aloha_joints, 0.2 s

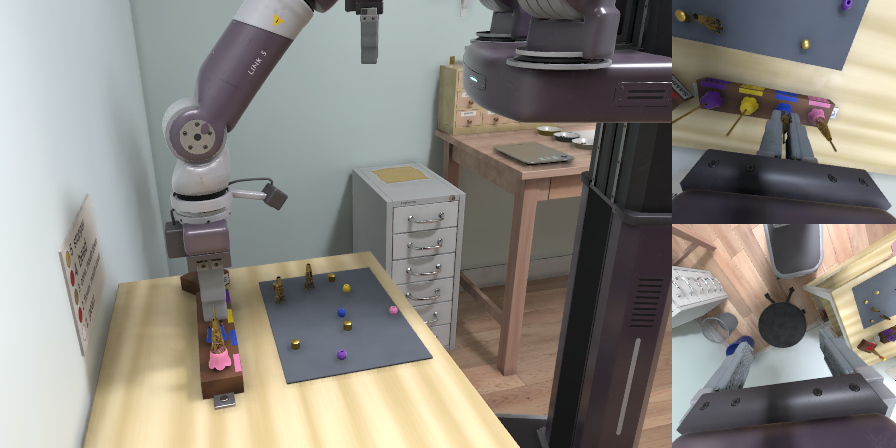R joints -11 7 5 134 0 34 11, 321 -138 330, 0 0 -100, 0 100 0, 94. L joints 24 54 46 40 0 40 -5, 498 384 76, 0 0 -100, -33 94 0, 12. Torso joints 832. Base. Camera 285 980 431, 9 -92 -37, -100 -9 -2
[0.420, 0.944, 0.801, 0.704, 0.003, 0.692, -0.081, 0.13, -0.191, 0.117, 0.095, 2.343, 0.000, 0.586, 0.191, 1.00, 0.832, 0.000, 0.000, 0.000]

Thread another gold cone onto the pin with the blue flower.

[0.419, 0.947, 0.800, 0.703, 0.004, 0.694, -0.081, 0.29, -0.191, 0.118, 0.094, 2.343, 0.000, 0.586, 0.191, 1.00, 0.832, 0.000, 0.000, 0.000]
